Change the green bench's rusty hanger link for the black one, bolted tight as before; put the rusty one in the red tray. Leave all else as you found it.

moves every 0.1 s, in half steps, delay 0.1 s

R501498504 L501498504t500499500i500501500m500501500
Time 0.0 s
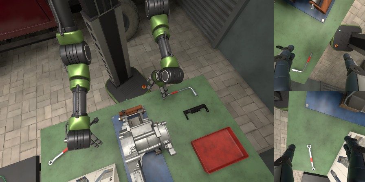C564 R429683278500600500565500424126t500425646i512574647m488574647e431606348 L521683343500600500435500576126t500575645i512426647m488426647e519600411

L519506509496506499500t500491500i500509500m500509500
L551520516487518498500t500488500i500512500m500512500
L590530529480532498500t500489500i500511500m500511500
L620530543477544499500t500489500i500511500m500511500
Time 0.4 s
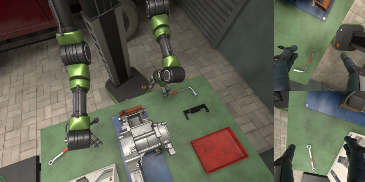C564 R429683278500600500565500424126t500425646i512574647m488574647e431606348 L526685344500600496440503580112t500565646i512436647m488436647e520601412

L639524556479550498500t500489500i500511500m500511500
L644516566480552496500t500489500i500511500m500511500
L644506573484552495500t500489500i500511500m500511500
L643500575487550491500t500489500i500511500m500511500
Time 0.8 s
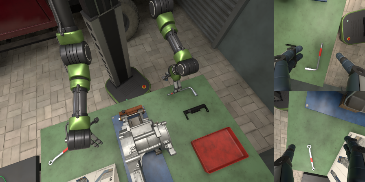C564 R429683278500600500565500424126t500425646i512574647m488574647e431606348 L548689352498599484464514592086t500552646i512449647m488449647e526606422

L639492578489548491500t500489500i500511500m500511500
L638488581492548488500t500489500i500511500m500511500
L637482583494548487500t500489500i500512500m500512500
L635476586498548486500t500488500i500512500m500512500
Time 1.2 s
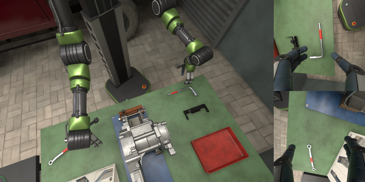C564 R429683278500600500565500424126t500425646i512574647m488574647e431606348 L571688364497597478492522597060t500539646i512462647m488462647e530610431

L632470589500550485500t500495499i500504499m500504499
L629466592503550482500t500485496i500511497m500511497
L623462594505552482500t500496499i500503499m500503499
R499498503 L621456594509552481500t500487497i500510498m500510498
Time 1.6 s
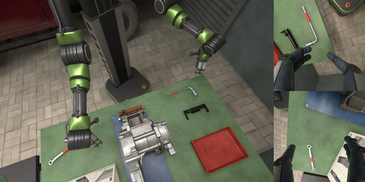C564 R429683278500600500565500424126t500425646i512574647m488574647e431606348 L593683379498598478521522595035t500526644i512473645m488473645e534611438

L618450598512554479500t500503501i500498501m500498501
L616448598514556479500t500504502i500498502m500498502
L609446596516558478500t500507502i500496502m500496502
L601446590517556480500
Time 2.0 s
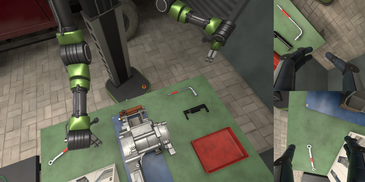C564 R429683278500600500565500424126t500425646i512574647m488574647e431606348 L613675395502599484552512585035t500526645i512474646m488474646e536613444

L585452578517548482500
L569460562516540485500
L545474545511526488500
L524484524
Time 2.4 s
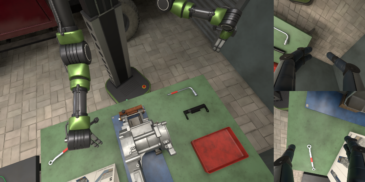C564 R429683278500600500565500424126t500425646i512574647m488574647e431606348 L627668408508599492574499568038t500528645i512473647m488473647e537613448

hold
hold
hold
hold
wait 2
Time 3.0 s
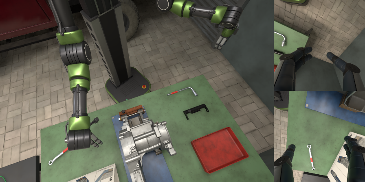C564 R429683278500600500565500424126t500425646i512574647m488574647e431606348 L629667410510599494576497565038t500528645i512473647m488473647e537613449

hold
L499498503500502500500 B500500499
B502499490
B504497474
R498498501 B507496456
B510494443
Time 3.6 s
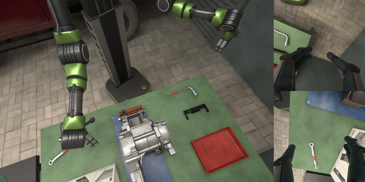C564 R421682279500600500561500421126t500425646i512574647m488574647e428606348 L627667401509599493579497561038t500528645i512473647m488473647e537613446

B512493433
B512492429
B511493430
B510493437
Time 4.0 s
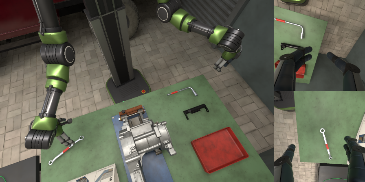C564 R391683282500600500545500411126t500425646i512574647m488574647e411606349 L616667363508599492589497545038t500528645i512473647m488473647e537613426

B508494447
B506496462
B503499480
hold
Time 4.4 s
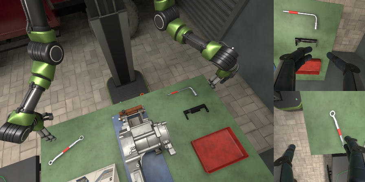C564 R369683289500600500532500405126t500425646i512574647m488574647e397606353 L603666338507599491595496532038t500528645i512473647m488473647e533613410

hold
hold
hold
hold
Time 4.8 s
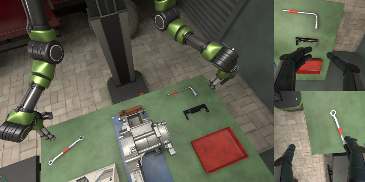C564 R369683289500600500532500405126t500425646i512574647m488574647e397606354 L604667338507599490595497532038t500528645i512473647m488473647e533613408

hold
R499504503 L499504503
R501514502e499514496 L501516504e501516497
R501530504e499532498 L501532504e501532497
